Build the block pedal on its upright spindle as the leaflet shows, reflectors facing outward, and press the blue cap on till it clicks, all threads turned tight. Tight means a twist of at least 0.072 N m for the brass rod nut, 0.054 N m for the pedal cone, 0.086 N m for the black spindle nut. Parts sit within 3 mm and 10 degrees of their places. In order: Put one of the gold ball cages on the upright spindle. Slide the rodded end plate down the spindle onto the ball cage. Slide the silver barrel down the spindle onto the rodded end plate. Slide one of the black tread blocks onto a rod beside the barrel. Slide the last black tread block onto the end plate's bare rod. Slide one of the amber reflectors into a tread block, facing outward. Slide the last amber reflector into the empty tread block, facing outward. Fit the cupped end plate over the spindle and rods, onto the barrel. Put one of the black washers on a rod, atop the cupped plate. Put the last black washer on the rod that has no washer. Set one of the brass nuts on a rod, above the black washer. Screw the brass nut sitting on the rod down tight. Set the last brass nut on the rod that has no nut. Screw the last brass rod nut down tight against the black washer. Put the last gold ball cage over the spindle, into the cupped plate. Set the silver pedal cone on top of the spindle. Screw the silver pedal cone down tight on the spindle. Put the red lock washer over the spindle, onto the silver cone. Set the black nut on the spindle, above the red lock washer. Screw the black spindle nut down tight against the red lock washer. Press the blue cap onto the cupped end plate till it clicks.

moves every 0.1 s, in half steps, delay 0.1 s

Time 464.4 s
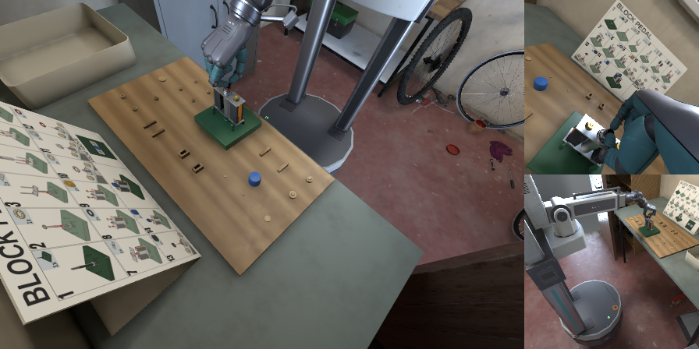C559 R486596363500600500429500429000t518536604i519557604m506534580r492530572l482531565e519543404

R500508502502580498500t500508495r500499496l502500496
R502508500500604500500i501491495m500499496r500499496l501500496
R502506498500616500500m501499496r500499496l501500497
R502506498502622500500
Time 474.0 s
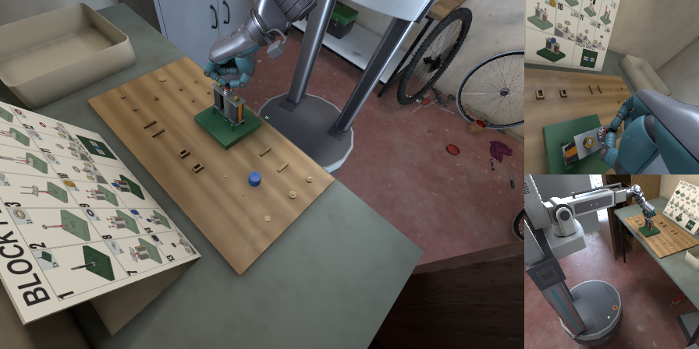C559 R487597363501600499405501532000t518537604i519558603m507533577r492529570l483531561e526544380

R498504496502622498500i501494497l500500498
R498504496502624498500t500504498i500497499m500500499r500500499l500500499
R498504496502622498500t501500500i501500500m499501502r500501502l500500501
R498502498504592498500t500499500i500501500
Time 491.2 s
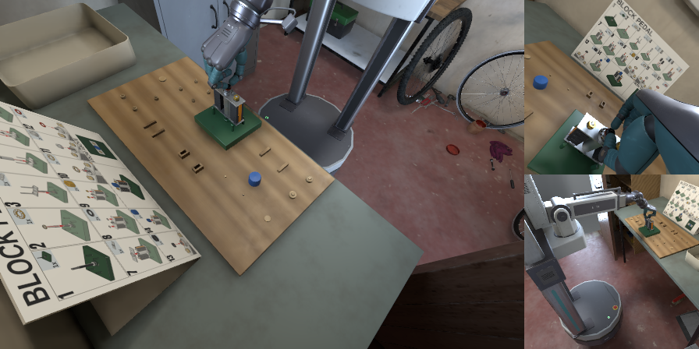C559 R486598363500600500430500429000t518536603i519558602m506534583r492530576l483531567e519544404

R498500498500524498500t501508497m501498496r500499496l501499496
Rm501499496r500499496
Rt501508496i501494497m500499496r500499496l501500496
Rm500499496r500499496l501500496
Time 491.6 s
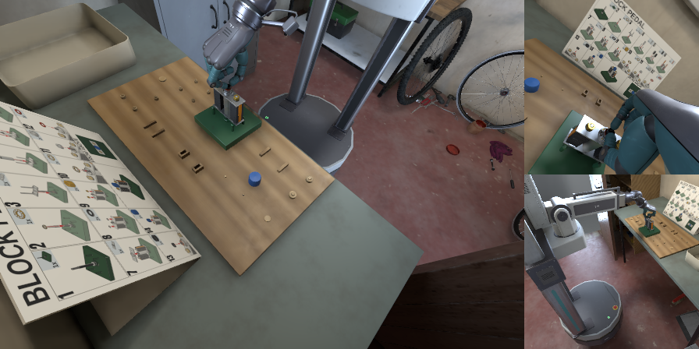C559 R486598363501600500423500437000t518536604i519558603m507533579r492529571l483530562e520544403

Rm500499496r500499496
Rm500499496r500499496l500500497
Rm500499496r500499496
hold
Rm500500498
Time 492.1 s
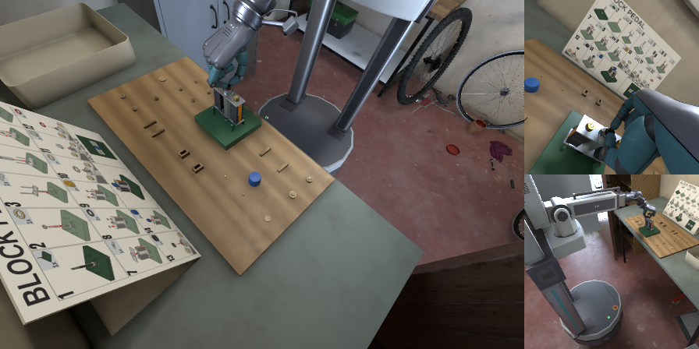C559 R486598363501600500423500437000t518536604i519558603m507531573r492528566l483530557e520544403

R498500500t500504498i500497498m500501500r500500499
Rt500499500i500501500m500500501r500500501
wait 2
Rt500498500i500503501m500501503r500501502l500500502
R498500498i499503501m500502508r500500503l500499505
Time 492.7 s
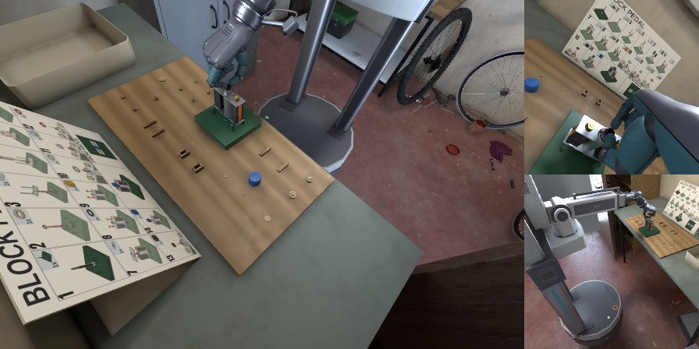C559 R486598363501600500423500437000t518535604i519559603m507532574r492528567l483530558e520544403

Rm500503509r499503506l499501508
Rm499503509r499502506l500501506
Rm500501503l500501504
Rm500501503r500501503l500502504
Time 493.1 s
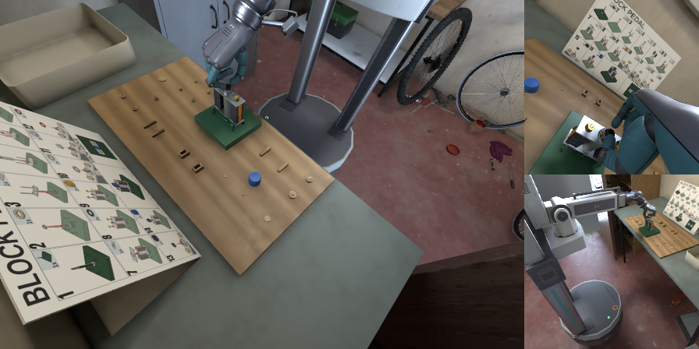C559 R486597363501600500423500437000t518534604i518562604m507534584r491530575l483531565e520544403

R498500500m500501503r500501503l499502504
R498500500500492500500r500501503
R498504502500480502500m499502502l500500504
R498504502500480502500t500504500i501497499
R498502502500490500500t500505500i501496499
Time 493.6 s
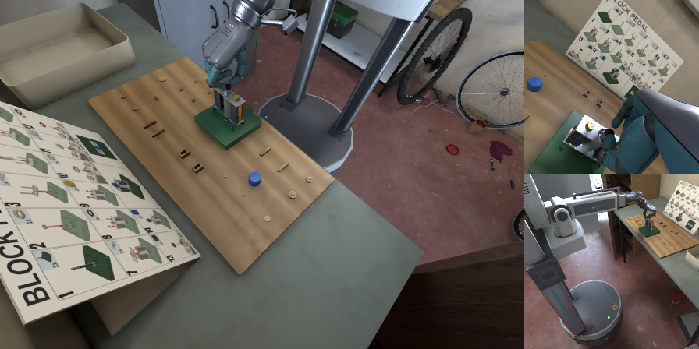C559 R486598363500600500428500430000t518534604i518562604m506536586r491531578l482532570e519544405

R498500500i501496499
Rt500499499i499500500
Rt500502498i500498499m500499499r500500498l500500499
Rt500503497m501498496r500499496l501500497
R500502500500526498500i501497498l501499497
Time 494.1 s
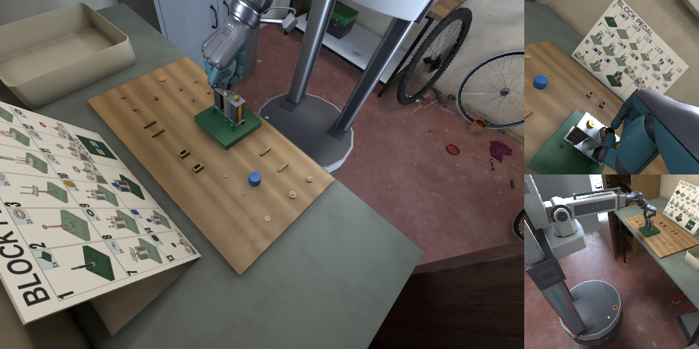C559 R486598363500600500430500428000t518536604i519559603m506536586r491531578l482532570e518544405

R500502500500566498500t500504498i501497499m500498496r500499496l501499496
R502504500502596498500t500504498i500496498m500498496r500499496l501499497
R502502498502612500500t500505498i500495498m500498496r500499496l501500497
R502504498502618500500t501505498m500499496r500499496l501500497
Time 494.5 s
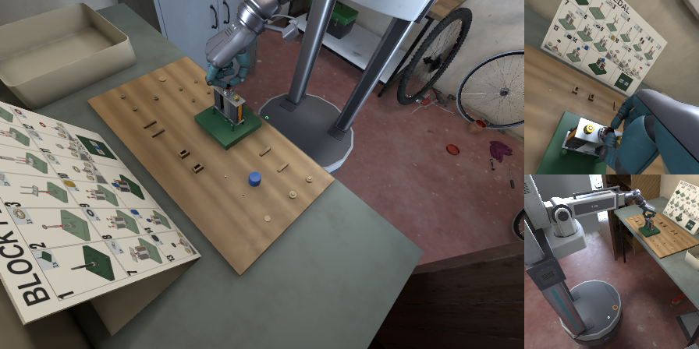C559 R486598364501600500404501471000t518537603i519559603m506534581r492530574l482531565e526544393

R500504498502622502500t501506497i501494498m500499496r500499496l501500497
R500504498502622500500t501507496i501493497m500499496r500499496l501500497
R500504496502622500500m500499496r500499496l501500497
R498504496502622498500t500505497i501496498m500500498r500500498l501500499
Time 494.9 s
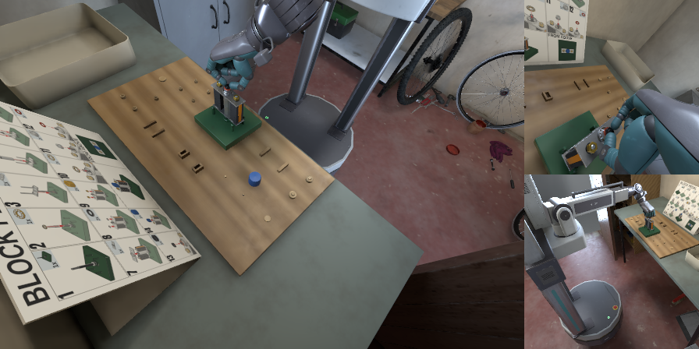C559 R487598364500600499417501555000t518537604i519558603m507532576r492529570l483531561e522545371

R498504496502622498500t500501500i500499500m500501502r500500501l500500501
R498504498502602498500t500499500i500501500r500501502l500500502
R498504500502558498500
Rt501498500i500502500m500500501
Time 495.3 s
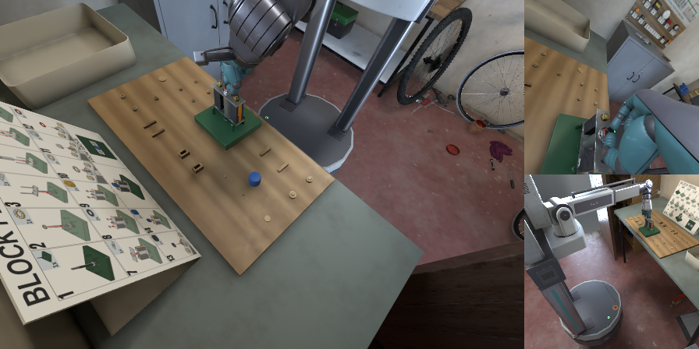C559 R487598363499600500479500598000t518536604i519558603m507533577r492529570l483531562e509545358

hold
Rt500497501i499503501
R496500500500484498500t500498500i500501500
R496500500500440498500
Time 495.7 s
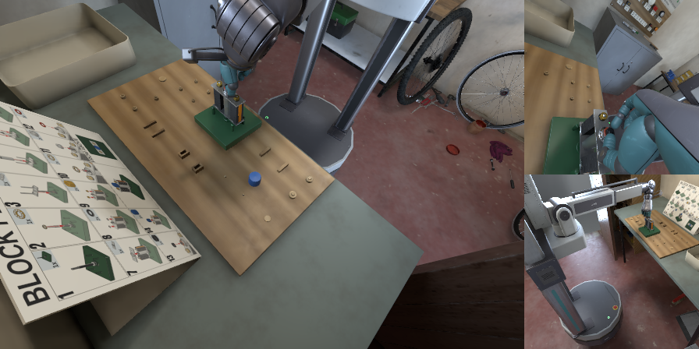C559 R487598363500600500481500598000t518534604i519561603m507533578r492529571l483531562e509545358

R496500500500402500500i500500501m500501503r500500502l500500502
R498500502498386500500t500501500r500501503l500501506
R498500502498382500500m500502505
R498500502498384502500r500501503
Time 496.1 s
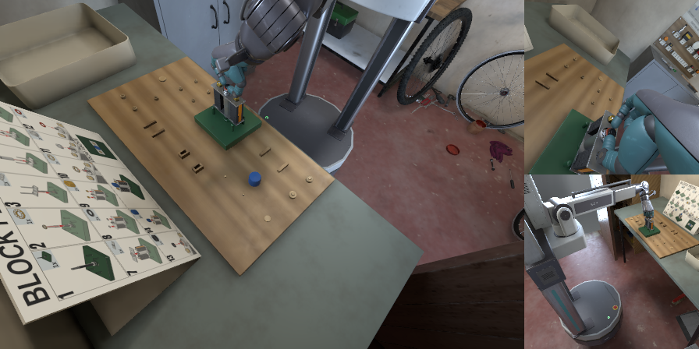C559 R487598363502600500423501564000t518534604i519561604m507534580r492530573l483531565e523545372

R498498502498384504500m500501503
R496498502498382502500t499500500
R496498502498384502500t499503500i500498499m499502504r499501503l500501504
R496498500496390502500t500505500i500499500
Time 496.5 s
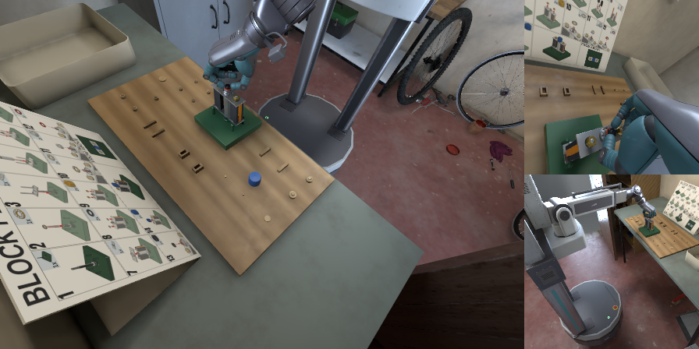C559 R486598363502600502401502484000t518534604i519561604m507535584r492531576l482531567e525544394

R496498500496402502500t500502499i500498499m500501502r499500501l500501502
R494498500496432502500t500503498i500496498m500499498r500499497l501500499
R494500500496466500500i501496498m500498496r500499496l501499497
R496500500498486500500t500504498m500498496r500499496l501499496
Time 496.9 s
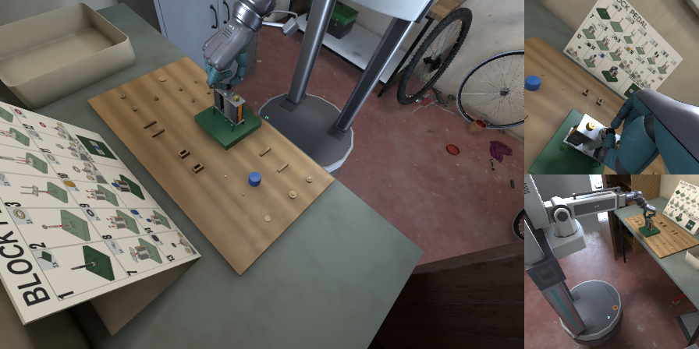C559 R486598363500600501428500431000t518535604i519559603m506536585r491531577l482532569e519544404

R498502500498506498500t500505498i500498499m500498496r500499496
R500502500500546498500m500499496r500499496l501500497
R500504498500584498500t500505498i500497499r500499496l501500497
R500504498500606500500t501505498i501495499m500499497r500499496l501500497
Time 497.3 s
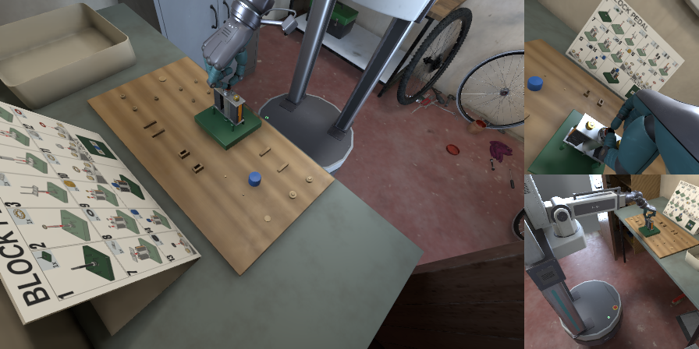C559 R486598363501600500416501446000t518537603i519558603m506534580r491530573l482531565e523544399

R500504498502616500500t501506497i501495498m500499496r500499496l501500497
R500504496502620500500t500507497i501494498m500499496r500499496l501500497
R500504496502622500500t500508496i501494497m500499496r500499496
R498504496502622498500i501493497m500500496r500500496l501500498
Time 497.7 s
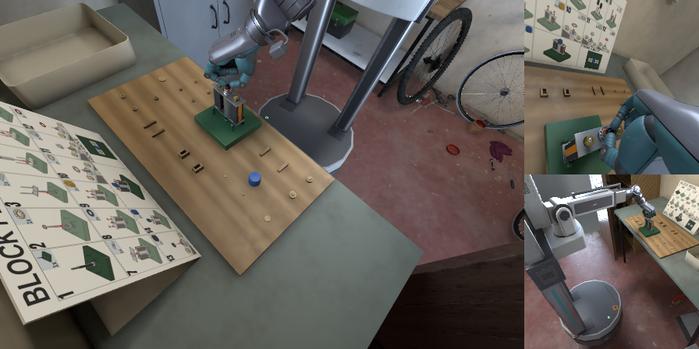C559 R487598363501600499404501526000t518537604i519558603m506533576r492529569l483531561e525544379

R498504496502622498500t501507496i501494497m500500497r500500497l500500498
R498504496502622498500t500503499i500498499m501500500r500500499l501500500
R498504496504618498500t500499500i500501500m500500502r500500502l500500501
R498504498504582498500l500500502
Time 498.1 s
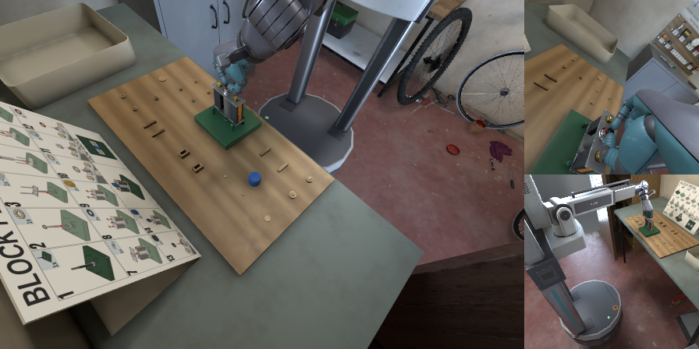C559 R487598363500600499459501591000t518537604i519558603m507533573r492529567l483531559e512545359

R498504498502534498500
R498502500t500498500i500501501m500500501
R498502500500502498500t500496501i499503501
Rt500496500i499504501
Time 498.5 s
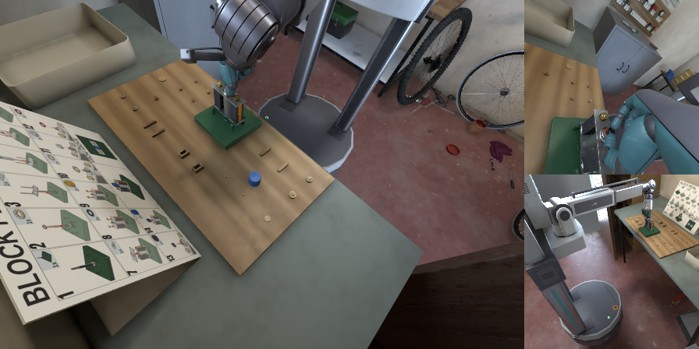C559 R487598363500600500483500599000t517535604i519559603m507533575r492529569l482531560e508545357

R498502500500498500500t500499500i499502501
R500500500500468500500i500501500
R500500502500428500500m500501503r500501503l500500502
R500500504500406500500t500501500m500500505r500502505
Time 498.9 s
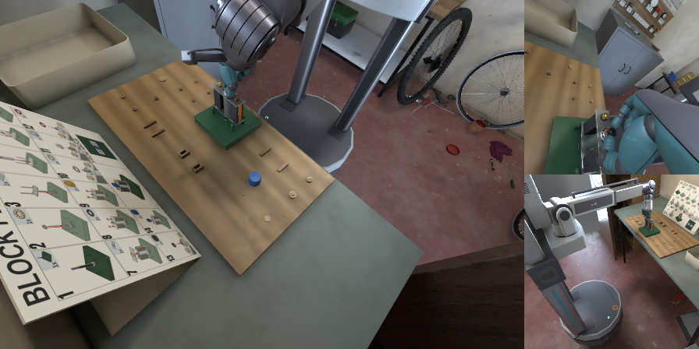C559 R487598363501600500468500595000t517533604i518562604m507533576r492529569l482531560e513545360

R498500502500400500500t500501500m499504511r499503508l500502510
R498498502498400502500t500504500i500496500
R498498502498404502500t500505500
R498498502498428502500r500500501
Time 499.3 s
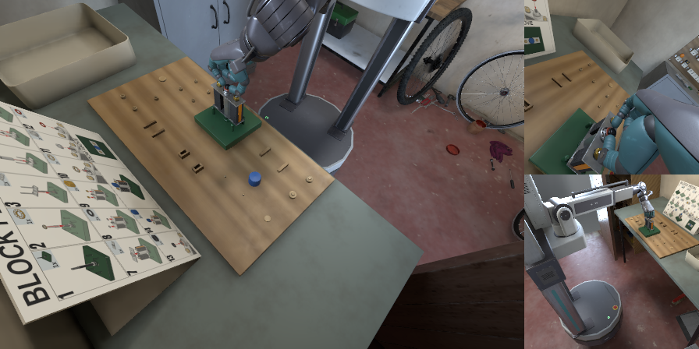C559 R487598363501600500414501550000t518535604i518561604m506536586r491532578l482532569e525545376

R498500500500458502500t500501499i500499499
R498500500500482502500t501503497i501496497m500499497r501499496l501500498
R498500500498496500500i501497498m501498496l501499496
R498502500498534500500t500503498i500496498m501498496r500499496
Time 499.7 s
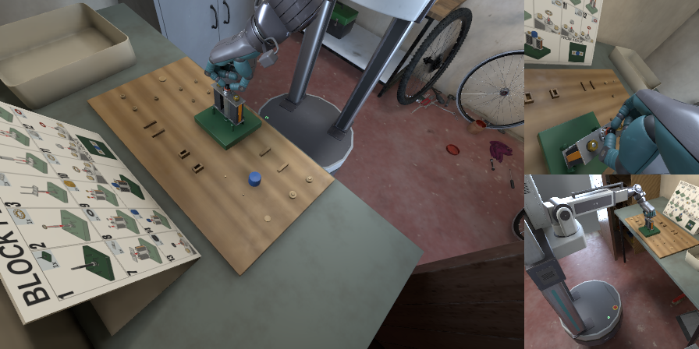C559 R487598363500600501403500525000t518536603i519559603m506536585r491532577l482532569e526545381

R498502498500576500500t500503499m500498496r500499496l501499496
R498502496500598500500t500504499m500498496r500499496l501499496
R500502498500604498500t500503499i500498500m500499497l501500497
R498504498502606498500t500501499i500499499m501500500r499500500l500500501
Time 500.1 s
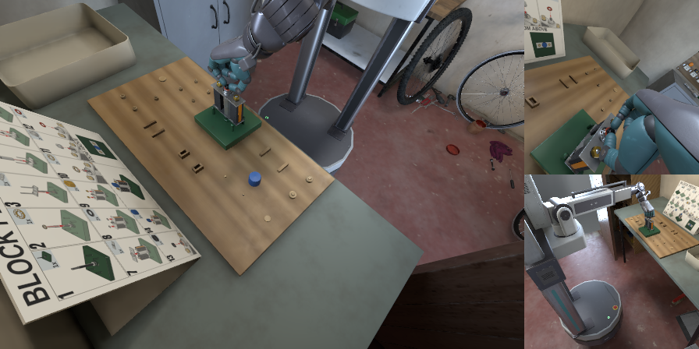C559 R487598363500600499430501571000t518537603i519559603m507533580r492530573l483531563e519545366

R498504498502602498500t500499500i500500499m500501503r500501503
R498502498502572498500i500501500
R498502500502532498500t501498500l500500502
Ri500501501
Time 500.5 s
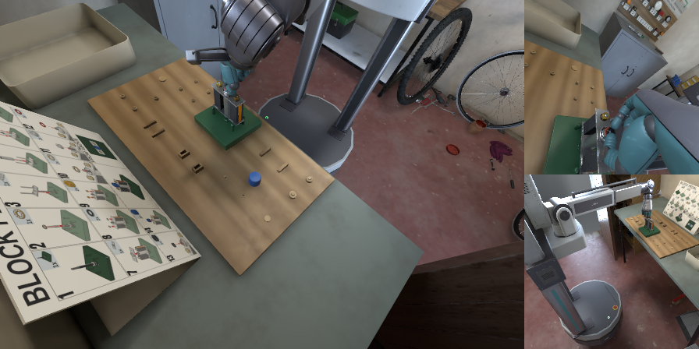C559 R487598363500600500482500598000t518536603i519559602m507534582r492531575l483531565e508545357

Rt500497500i499502501
R498502500500496498500t500499500
R498500500500464498500
R498500502498422500500t500501500
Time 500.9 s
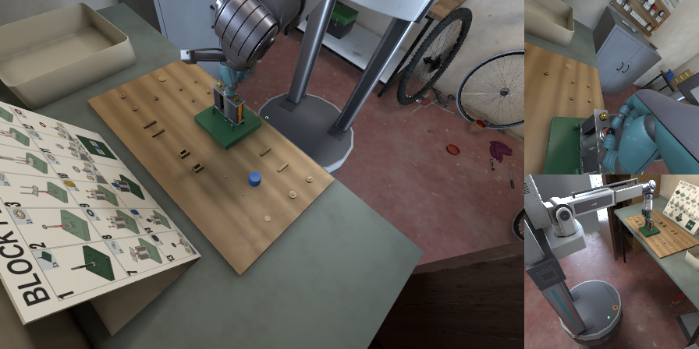C559 R487598363501600500479500598000t518533603i519561603m507534583r492531575l483531566e510545358

R500500502498396500500
R500498502500390502500i500499500
R498498502500388502500l500501501
R496498502498390502500
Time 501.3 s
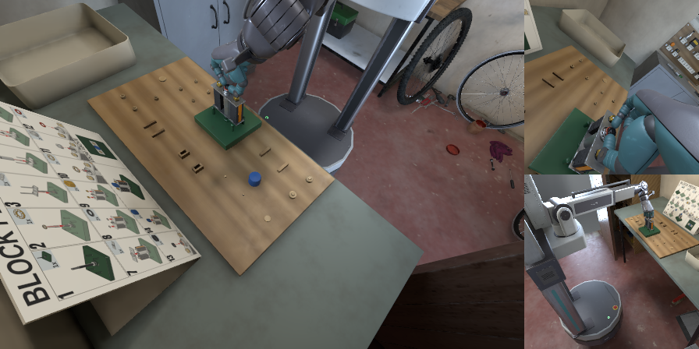C559 R487598363501600500419501559000t518534603i518561604m507534583r492531575l483531566e524545374

R496500502498390502500
R498500502498390502500
R498498500496390502500
R496498500496388502500
